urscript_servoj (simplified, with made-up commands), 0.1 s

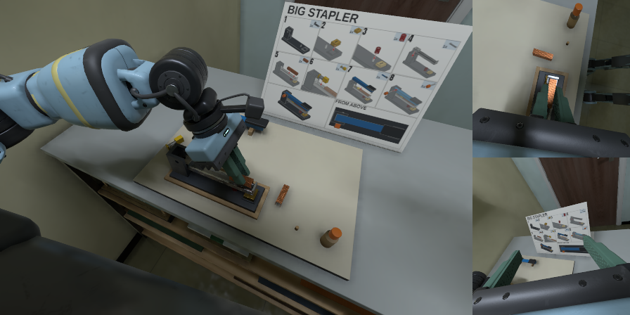R joints 100 62 -16 129 75 -84 -131, 491 -280 1193, 85 36 -38, 28 -93 -25, 110. L joints 113 43 -78 118 -82 73 -26, 433 74 892, -7 -46 -88, -99 16 0, 12. Torso joints 338. Base. Head 16 51. Camera 209 21 1232, 60 17 -78, 27 -96 0
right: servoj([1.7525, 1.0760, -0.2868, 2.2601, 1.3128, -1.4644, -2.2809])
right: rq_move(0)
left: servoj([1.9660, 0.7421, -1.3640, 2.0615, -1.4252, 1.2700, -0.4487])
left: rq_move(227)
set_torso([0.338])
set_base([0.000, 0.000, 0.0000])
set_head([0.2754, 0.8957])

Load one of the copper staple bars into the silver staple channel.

left: servoj([1.9569, 0.7407, -1.3694, 2.0642, -1.4378, 1.2621, -0.4465])
left: rq_move(239)
